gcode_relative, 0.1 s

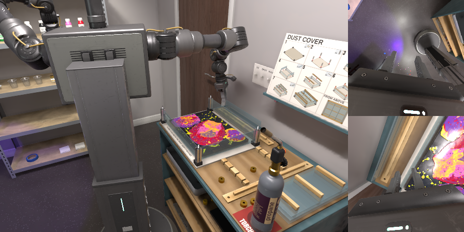R 346 -651 991, -14 -19 -97, -83 56 1, 30. L 451 301 1304, 0 0 -100, -60 -80 0, 50. Base. Camera -890 -154 1588, 87 -12 -48, -15 -99 -3

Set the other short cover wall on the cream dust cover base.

T1 G91 G1 X-1.7 Y-21.2 Z-7.4 A-1.0 B0.6 C-7.1 S30.1
